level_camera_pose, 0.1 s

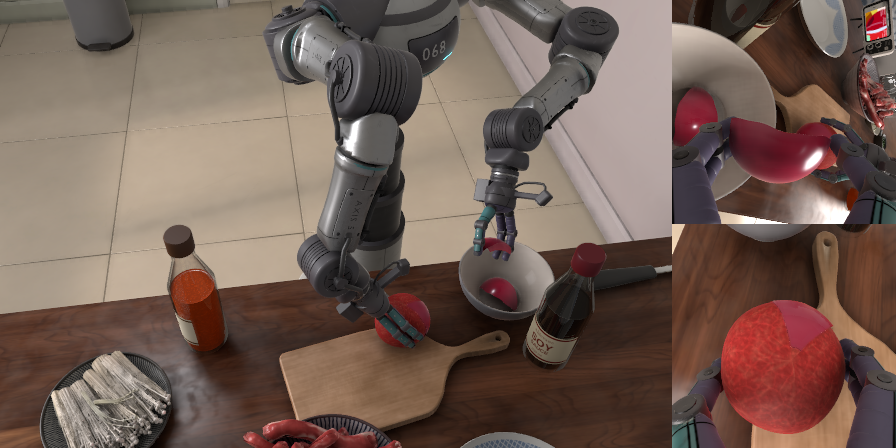R 86 731 489, 58 81 8, 37 -17 -91, 70, tips 0 -41 97, 8 40 98, -8 40 98. L 212 663 555, -18 66 -73, -64 -64 -42, 57, tips 0 36 96, 8 -33 96, -8 -33 96. Camera 783, 0 74 68, 100 1 0
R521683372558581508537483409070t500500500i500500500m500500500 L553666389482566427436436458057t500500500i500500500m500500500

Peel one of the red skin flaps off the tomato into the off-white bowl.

R521683372558581508537483409055t500506501i500494501m500495501 L559667389490570429426448458043t500497500i500503500m500502500
